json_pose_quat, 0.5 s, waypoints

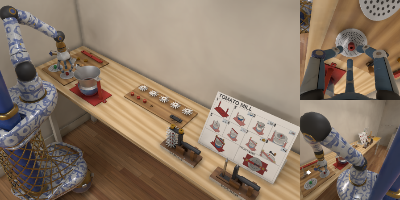R 418 29 862, -1 -1 -100, 95 -31 0, 40, tips 0 -28 146, 24 14 147, -24 13 147. Base. Camera -927 -1212 1987, 71 32 -63, 40 -91 0
{"arm": {"position": [0.418, 0.029, 0.862], "rotation": [0.004, 0.810, 0.587, -0.008], "gripper": 0.040, "thumb": [0.000, -0.028, 0.146], "index": [0.024, 0.014, 0.147], "middle": [-0.024, 0.013, 0.147]}, "base": [0.000, 0.000, 0.000]}

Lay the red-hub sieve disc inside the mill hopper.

{"arm": {"position": [0.420, 0.032, 0.850], "rotation": [0.002, 0.812, 0.583, -0.008], "gripper": 0.033, "thumb": [0.000, -0.023, 0.146], "index": [0.019, 0.011, 0.147], "middle": [-0.019, 0.011, 0.147]}}
